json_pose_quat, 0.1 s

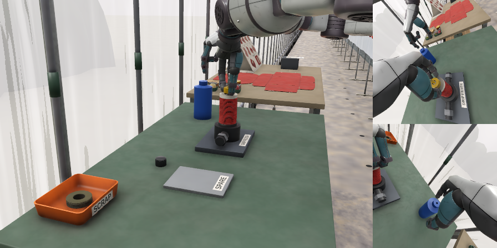R 859 -196 962, 0 0 -100, 87 50 -1, 51, tips 21 9 153, 21 107 155, 8 54 93. L 760 56 945, -2 1 -100, -42 91 2, 40, tips 21 -27 153, 34 -88 154, 9 -87 154. Base. Camera 556 1124 1171, 29 -91 -31, -95 -31 1
{"right": {"position": [0.859, -0.196, 0.962], "rotation": [0.001, -0.502, -0.865, 0.002], "gripper": 0.051, "thumb": [0.021, 0.009, 0.153], "index": [0.021, 0.107, 0.155], "middle": [0.008, 0.054, 0.093]}, "left": {"position": [0.760, 0.056, 0.945], "rotation": [0.007, 0.213, -0.977, -0.008], "gripper": 0.040, "thumb": [0.021, -0.027, 0.153], "index": [0.034, -0.088, 0.154], "middle": [0.009, -0.087, 0.154]}, "base": [0.000, 0.000, 0.000]}

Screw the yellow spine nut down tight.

{"right": {"middle": [0.008, 0.055, 0.092]}, "left": {"position": [0.760, 0.056, 0.946], "rotation": [0.004, 0.347, -0.938, -0.007], "gripper": 0.039, "thumb": [0.022, -0.027, 0.153]}}
